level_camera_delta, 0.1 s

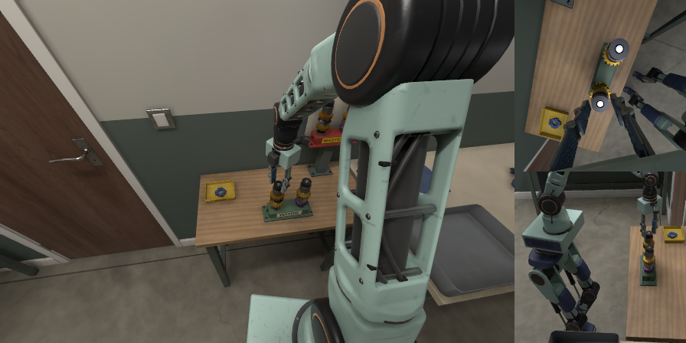R 79 541 461, 0 100 1, 66 1 -75, 46. Base. Camera 750, 0 72 69, 100 0 0

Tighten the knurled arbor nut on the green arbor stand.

R500500500499442500500 B500500500
